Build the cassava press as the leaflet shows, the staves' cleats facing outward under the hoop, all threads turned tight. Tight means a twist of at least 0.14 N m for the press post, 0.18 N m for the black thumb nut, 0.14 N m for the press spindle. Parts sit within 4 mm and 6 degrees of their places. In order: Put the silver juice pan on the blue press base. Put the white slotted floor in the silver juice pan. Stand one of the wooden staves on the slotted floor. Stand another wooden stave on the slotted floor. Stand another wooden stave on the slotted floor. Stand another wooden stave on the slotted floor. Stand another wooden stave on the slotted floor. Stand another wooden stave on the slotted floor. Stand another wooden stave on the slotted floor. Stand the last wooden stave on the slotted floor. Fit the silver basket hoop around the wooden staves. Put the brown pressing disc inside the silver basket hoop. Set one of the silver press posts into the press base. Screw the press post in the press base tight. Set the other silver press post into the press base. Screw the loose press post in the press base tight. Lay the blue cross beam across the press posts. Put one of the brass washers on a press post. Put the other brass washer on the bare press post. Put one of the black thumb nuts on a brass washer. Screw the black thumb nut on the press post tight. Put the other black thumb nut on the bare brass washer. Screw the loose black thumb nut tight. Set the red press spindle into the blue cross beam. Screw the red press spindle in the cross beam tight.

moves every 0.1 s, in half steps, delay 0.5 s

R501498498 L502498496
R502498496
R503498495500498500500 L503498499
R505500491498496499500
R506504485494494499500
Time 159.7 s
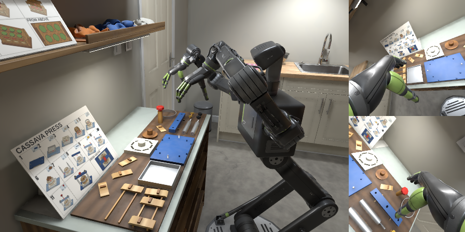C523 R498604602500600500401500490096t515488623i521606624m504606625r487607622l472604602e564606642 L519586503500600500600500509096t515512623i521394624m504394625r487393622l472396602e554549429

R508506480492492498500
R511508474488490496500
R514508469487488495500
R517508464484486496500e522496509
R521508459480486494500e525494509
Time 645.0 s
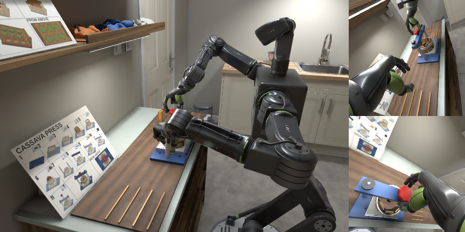C523 R499615534502600500407501537056t515511625i524582626m506582625r490541563l478539557e550544591 L495612448490597524534526410040t515481624i524426626m506425626r490460566l478461560e570579376

R502498501497424501500
R502498501499424502500e490574519
R502498501500422500500e478604511
R502500501500416500500e465614489
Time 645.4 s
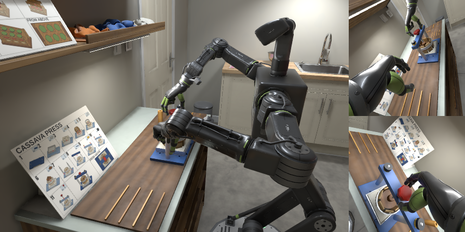C523 R499615534501600501407502464056t516511625i524582626m506582625r490540566l478540559e559549607 L495612448490597524534526410040t515481624i524426626m506425626r490460566l478461560e570580376

R503500504500404500500e456592463
R504500502500396500500
R504498500502390501500
R504500500502386501500t499505500i499495500m500495501
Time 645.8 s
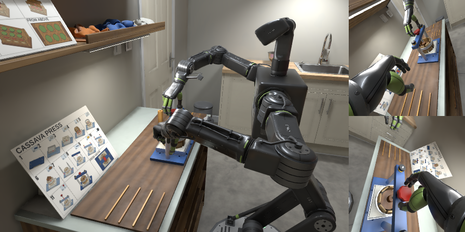C523 R499615533501600501441501419056t516511625i524582626m506582625r490540566l478540559e559560613 L495612448490597524534526410040t515481624i524426626m506425626r490460566l478461560e570579376

R504498500502386501500
R504498500502398501500i500495500m500495500e456474402 Le497498501
R504496502502440501500t500504500i500494500m500494500
Rt500504500i500494500m500494500e492478477
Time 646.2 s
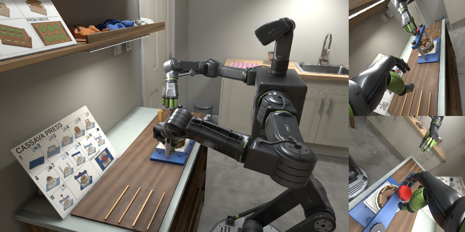C523 R499615534501600500509500400056t516511625i524582626m506582625r490540566l478540559e551579607 L495612448490597524534526410040t515481624i524426626m506425626r490460566l478461560e570580376

Rt500504500i500494500m500495500
R502498505502500501500t500504499i500497499m500498499
Rt501510498i500495499m500496498r500500498l501500499
Rt502515497i499493498m500493497r500500497l501500497
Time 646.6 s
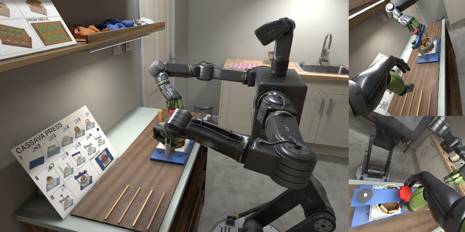C523 R499615533501600499575499434046t515516625i524577626m506577626r490540566l478540559e540578588 L495612447491597524534526410040t515481624i524426626m506425626r490460566l478461560e570580376

R503498504502508501500
R503498504502530501500i499492498r500500497
R503498504502558501500r500500497l501501498
R501498503502586501500l501501498e535502575
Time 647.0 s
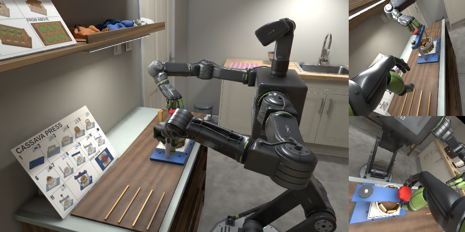C523 R499615533501600499578499437043t514517625i524574626m506574626r490540566l478540559e540576585 L495612448490597524534526410040t515481624i524426626m506425626r490460566l478461560e570580376

R501498503500606500500r500500497l500500498
R500496504499614502500l500500498e555486588
R500496504497612501500r500501497l500500498
R501496503497602501500e548456555
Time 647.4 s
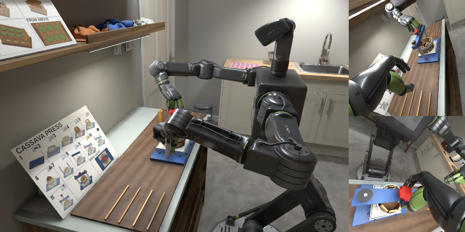C523 R499615534501600501568500426041t514518624i524574625m506574625r490540562l479540556e540576588 L495612447490597524534526410040t515481624i524426626m506425626r490460566l478461560e570580376

R501496503499594502500t501512498m500492498r500501498l500501498
R501496503499588502500
R501496503499584502500e518444505
R501496503499582502500r499501499l500501499e509440491
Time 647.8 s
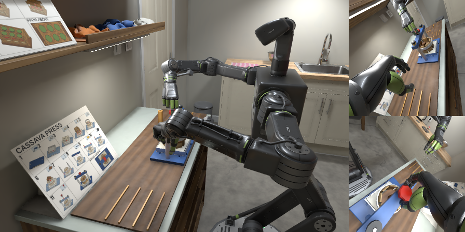C523 R499616534501600502498502400041t515519624i524575625m506575625r490540559l479540553e550576605 L495612448490597524534526410040t515481624i524426626m506425626r490460566l478461560e570579376

R501496503499584502500e499440477
R503496504498586499500
R501498503498588499500
R501498503500598500500e465464434
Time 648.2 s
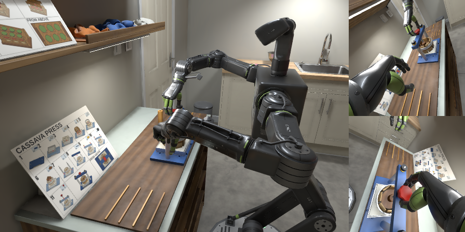C523 R499616534502600501435502424041t516518624i524574625m506574625r490541557l478541551e558566613 L495612448490597524534526410040t515481624i524426626m506425626r490460566l478461560e570579376

R501498503500610500500
R501498503500614500500e455470404
R501498503500616500500t500515498m500495499r500501500
R503498504500616500500
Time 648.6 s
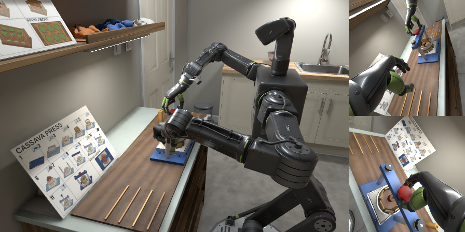C523 R499616534502600500403502476041t516518624i524574625m507574625r490542556l478542551e558555610 L495612447490597524534526410040t515481624i524426626m506425626r490460566l478461560e570579376

R503498504500604500500t501511499i499496500m500497500
R503498504500562500500t501503500i500499500m500499500
Rt502499500i500502500m500501500r500499500
R503500504500500500500t502497500i500504500m500503500
